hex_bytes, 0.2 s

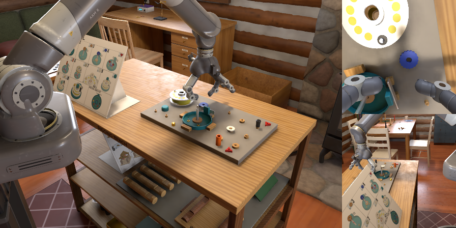R 116 552 1049, -1 100 -1, 88 1 47, 47, tips 0 -36 158, 30 125 157, 0 34 160, -30 124 157. Base. Camera 629, -1 51 86, 100 2 0

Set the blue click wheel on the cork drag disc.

8B48B68BB7F180C7A0AFB800800800800800800800800800800800800800800800
